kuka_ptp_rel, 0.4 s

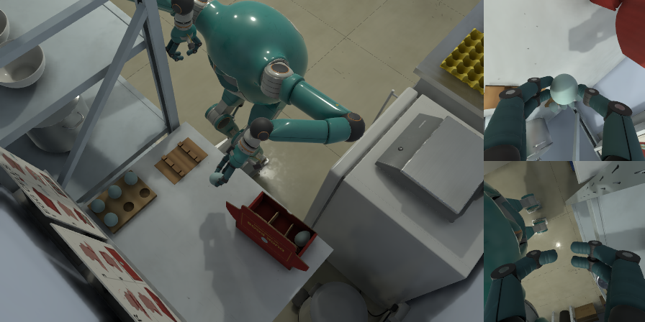R joints 150 58 -59 125 -48 100 -57, 283 -63 199, 8 0 -100, 97 -25 8, 18, tips 0 -18 130, 12 16 130, -12 17 130. L joints 139 123 -90 132 -90 63 76, 484 364 126, 64 -10 -76, 66 58 48, 35, tips 0 27 145, 12 -24 146, -12 -27 146. Torso joints 329. Base. Camera 843 804 1376, -33 -31 -89, -74 67 4

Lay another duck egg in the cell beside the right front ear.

R: GRIP(17.8)
L: PTP_REL {A1 -0.16, A2 11.39, A3 2.31, A4 -2.57, A5 5.84, A6 7.11, A7 25.31}
L: GRIP(20.1)
